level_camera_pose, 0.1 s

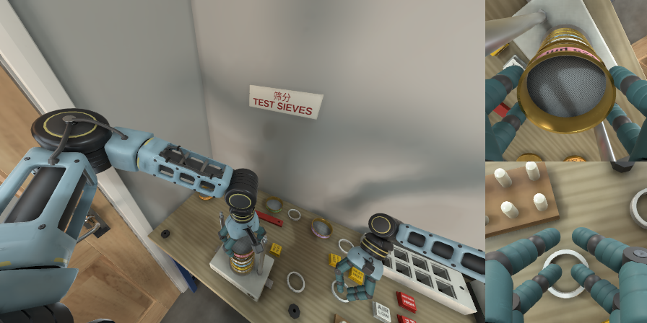R 309 598 151, -44 79 -43, -70 0 71, 9, tips 18 -12 131, 19 13 131, -19 12 131, -19 -12 131. L -2 477 235, 0 100 -1, -91 -1 -41, 68, tips 19 42 131, 19 -42 131, -19 -42 131, -19 43 131. Base. Camera 661, 0 61 79, 100 0 0
R577650288456579457430500571009t500500500i500500500m500500500r500500500 L500619309500600499409499459068t500500500i500500500m500500500r500500500 B500500500

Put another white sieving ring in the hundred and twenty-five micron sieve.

Rt500500499i500500499 L499621309500600500409500459054t500490499i500517499m500518498r500482499
